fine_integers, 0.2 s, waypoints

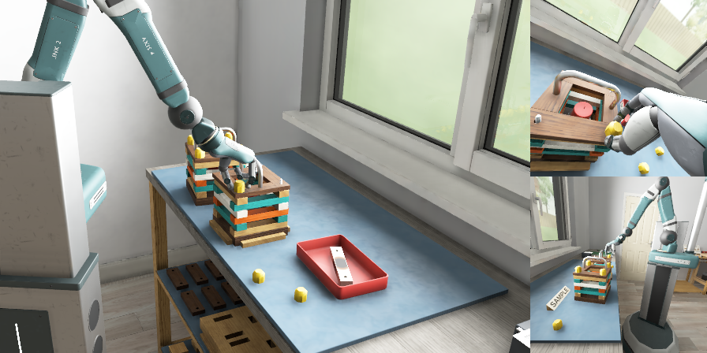R 213 -406 173, 19 -4 -98, 7 -100 5, 15, tips 14 25 124, 16 66 125, 6 43 72. Base. Camera -1036 -507 714, 92 3 -38, 4 -100 3
21262,-40573,17346,30821,1190,2971,1474,1385,2487,12405,1647,6582,12485,621,4340,7170,0,0,0

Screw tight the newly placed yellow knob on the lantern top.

21339,-40496,17421,29716,7421,-1659,1454,1389,2508,12390,1546,6382,12485,621,4340,7470,1,-1,-3
